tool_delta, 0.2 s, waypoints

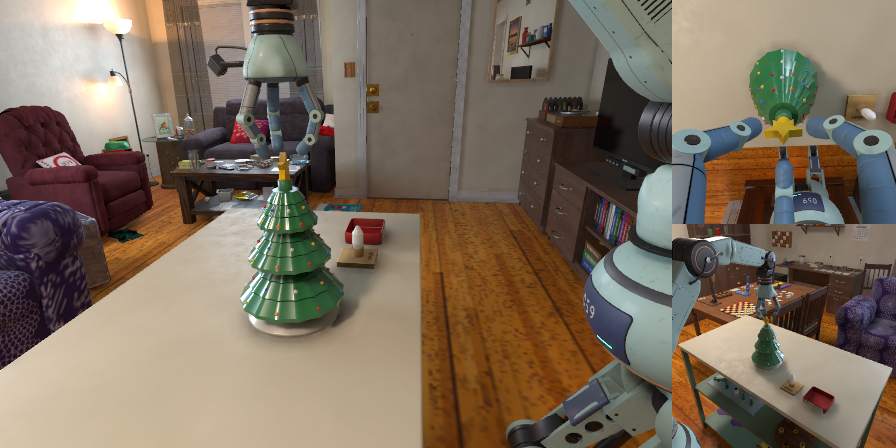R -84 92 607, 0 100 0, 69 0 73, 47, tips 0 -31 146, 27 16 147, -27 16 146. Base. Camera 1176, -1 34 94, 100 3 0

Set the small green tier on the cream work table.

R499502525503504500501t500500500i500500500m500500500 B500500500
